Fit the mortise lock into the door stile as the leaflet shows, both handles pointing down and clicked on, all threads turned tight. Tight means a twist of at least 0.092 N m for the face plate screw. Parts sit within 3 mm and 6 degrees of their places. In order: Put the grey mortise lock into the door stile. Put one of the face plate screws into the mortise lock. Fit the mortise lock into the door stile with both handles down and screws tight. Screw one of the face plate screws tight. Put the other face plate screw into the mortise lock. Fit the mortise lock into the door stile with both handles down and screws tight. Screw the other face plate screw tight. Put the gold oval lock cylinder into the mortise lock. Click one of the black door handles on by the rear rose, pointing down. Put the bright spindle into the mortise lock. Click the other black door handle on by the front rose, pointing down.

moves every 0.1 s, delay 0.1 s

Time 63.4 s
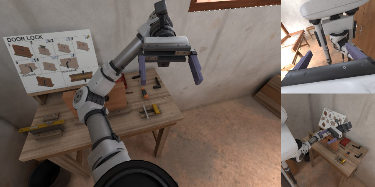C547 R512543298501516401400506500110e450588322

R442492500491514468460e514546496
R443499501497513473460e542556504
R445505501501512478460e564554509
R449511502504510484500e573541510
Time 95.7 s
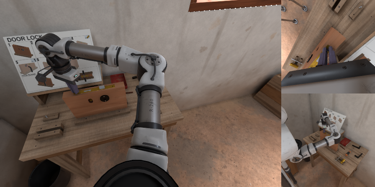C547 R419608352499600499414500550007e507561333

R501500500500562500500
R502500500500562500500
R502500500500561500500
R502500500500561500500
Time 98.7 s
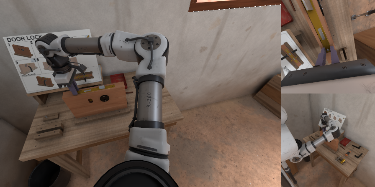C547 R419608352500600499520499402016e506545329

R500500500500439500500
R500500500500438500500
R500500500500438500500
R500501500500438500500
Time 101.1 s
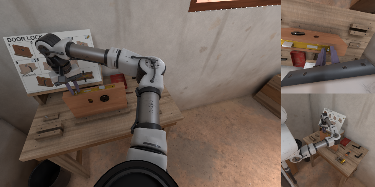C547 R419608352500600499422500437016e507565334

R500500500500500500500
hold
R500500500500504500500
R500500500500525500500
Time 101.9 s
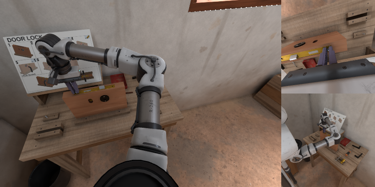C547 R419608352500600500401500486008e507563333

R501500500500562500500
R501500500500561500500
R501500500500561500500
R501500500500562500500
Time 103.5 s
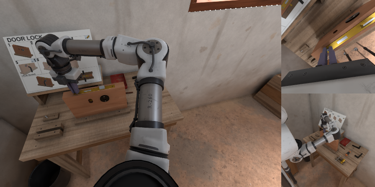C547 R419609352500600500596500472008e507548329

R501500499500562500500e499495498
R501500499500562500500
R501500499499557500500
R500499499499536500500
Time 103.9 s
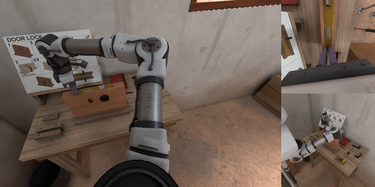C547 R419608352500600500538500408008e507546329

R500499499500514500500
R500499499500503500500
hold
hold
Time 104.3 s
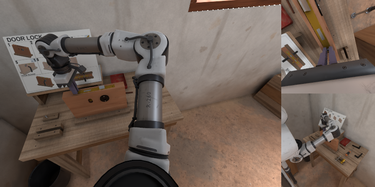C547 R419608352500600499506499400008e506543328

R500499499500499500510
R500499499500499500509
hold
hold
R500500500500496500500
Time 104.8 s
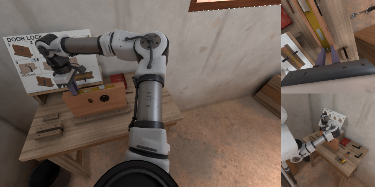C547 R419608352500600499506499400018e506543328

R500501501500475500500
R500500501500453500500
R500500500500441499500
R500500500500439499500
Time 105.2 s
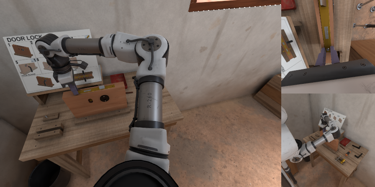C547 R419608352500600499549499413017e507545329

R500500500500438499500
R500500500500438500500
R500500499499438500500e501516505
R500500500500439500500
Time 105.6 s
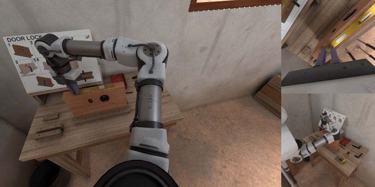C547 R419608352501600500599499484017e507551331

R500501500500439500500
R500500500500438500500
R500500500500438500500
R500500500500439500500
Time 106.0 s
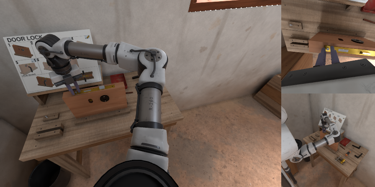C547 R419608352500600500574500567017e507556332

R500501500500439499500
R500500500500438499500
R500500500500438500500
R500500500500439500500
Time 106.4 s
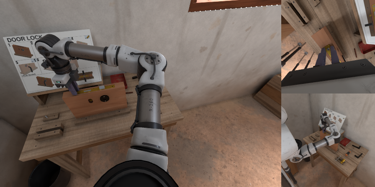C547 R419608352500600500495500600017e507560333

R500500500500439500500e499511502
R499500500500438500500
R500500500499438500500
R500500500500439499500
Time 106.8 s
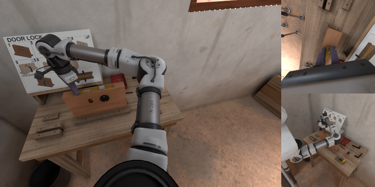C547 R419608352499600500419500559017e507564334

R500500500500439499500
R500500500500438500500e499498500
R500500500500438500500e501493499
R500500500500443500484
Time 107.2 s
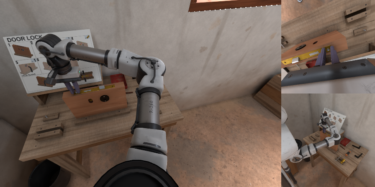C547 R419608352500600499403500474017e507565334

R500500500500463500500
hold
hold
hold
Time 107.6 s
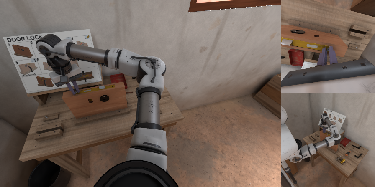C547 R419609352500600499424499435008e507565334

hold
R500500500500504500500
R500500500500524500500
R500500500500547500500
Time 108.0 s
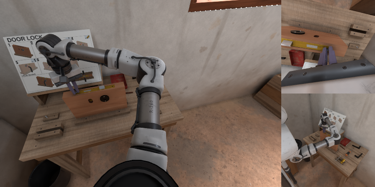C547 R419609352500600499420499440007e507565334

R500500500500559500500
R501500500500561500500
R501500500500562500500
R501500500500562500500
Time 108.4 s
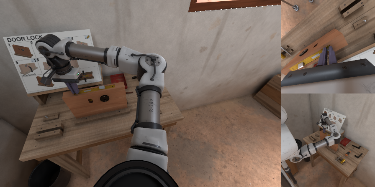C547 R419609352500600500402500519007e507562333

R501500500500562500500
R501500500500561500500
R501500500500561500500
R501500500500562500500
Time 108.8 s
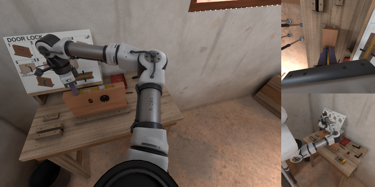C547 R419609352500600500453500588007e507558332

R502500500501562500500
R502500499501562500500
R502500499500561500500
R502500499499561500500
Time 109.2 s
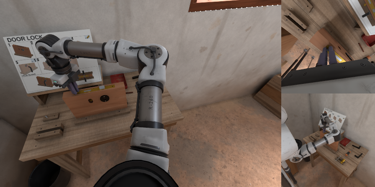C547 R419609352499600501540500592007e508553331

R502500499499562499500
R502500499500562499500
R501500499500561499500e499500500
R501500499500561499500
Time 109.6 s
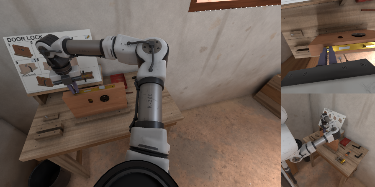C547 R419609352500600500596500527007e507548330

R501500499499562500500e499497499
R501500499500562500500e500501500
R501500499500561500500
R501500499500561500500
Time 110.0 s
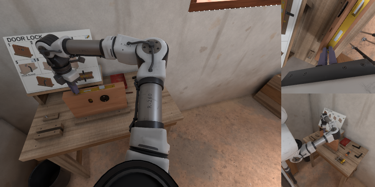C547 R419609352500600500581500442007e507548330

R501500499500562500500e499488496
R501500499499558500500
R501500499499537500500
R500499499500515500500
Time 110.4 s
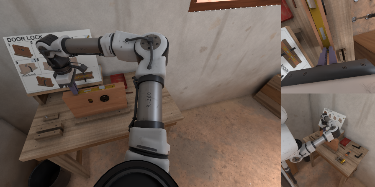C547 R419609352500600499512499401008e506544328

hold
hold
R500499499500499500510
R500499499500499500509
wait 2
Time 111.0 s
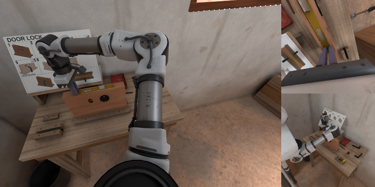C547 R419609352500600500506500400008e506543328

R500500500
hold
R500501501499496500500
R500500500499476500500
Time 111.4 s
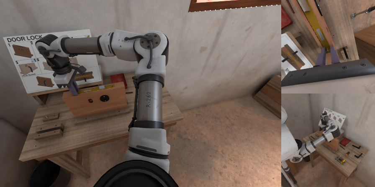C547 R419609352500600500507500400017e506543328

R500500500500454500500
R500500500500442500500
R500501500500440500500
R500501500500440500500
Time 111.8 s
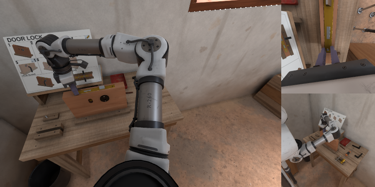C547 R419609352500600499558499419017e507547329

R500501500500444500484
R500500500500464500500
R500500500501486500500
hold
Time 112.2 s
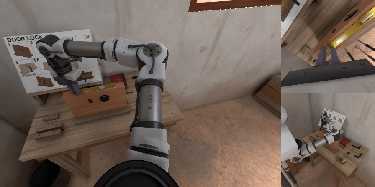C547 R419609352500600499598499478016e507551331

hold
hold
R501500499499504499500
R501500499499524500500
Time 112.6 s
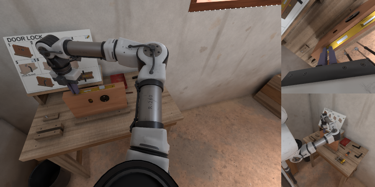C547 R419609352500600500598500481007e507551331

R501500499500547500500e500493498
R501500500500559500500
R501500500500562499500
R502500500500562500500
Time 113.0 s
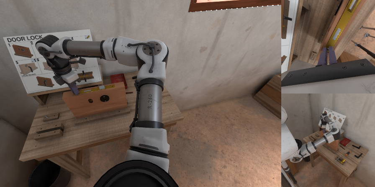C547 R419609352500600500574500433008e507549330

R501500499500558500500
R501500499499537500500
R501500499499515500500
hold
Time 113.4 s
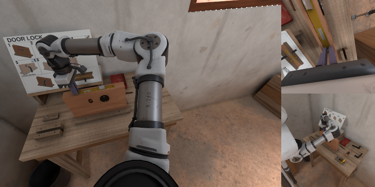C547 R419609352500600500510500400008e506543328

hold
R500500499500500499510
hold
hold
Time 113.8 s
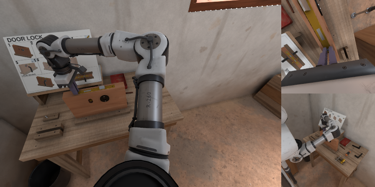C547 R419609352500600499507499400008e506543328

hold
hold
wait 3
R500500501
hold
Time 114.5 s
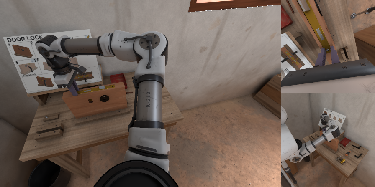C547 R419609352501600499507499400018e506543328

hold
hold
R499490500500494500500
R496480500500486500505
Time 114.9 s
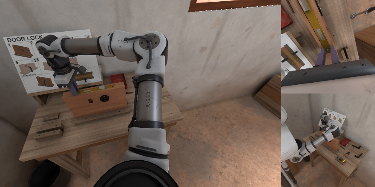C547 R419609352501600499508499400018e506543328

R488479501500470500500
R480485502500456500500
R473492502499448500500
R471498502500446500500
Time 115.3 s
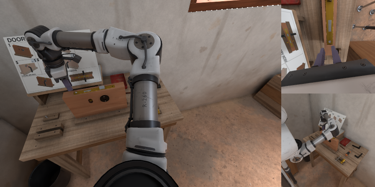C547 R415602353500600499545499411023e502543329

R469503501500446500500
R469505501500445500500
R469508500500445500500
R470511500500445500500
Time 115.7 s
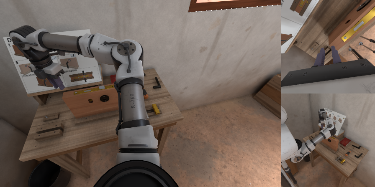C547 R400603353501600499598499479023e489550331

R471513500501446500500
R472514500500446501500
R473515499500445501500
R473516499500445500500
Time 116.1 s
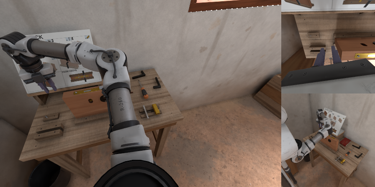C547 R388608353501600499584500554023e477556330

R474517498501445500500
R475519497501446500500
R477520497500446501500
R477520496500445500500
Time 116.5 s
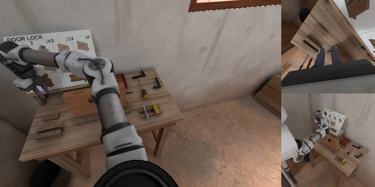C547 R377616352501600500520500598023e466562328

R479521496500445500500
R479522495500445500500
R481524495500445501500
R483524494500445501500
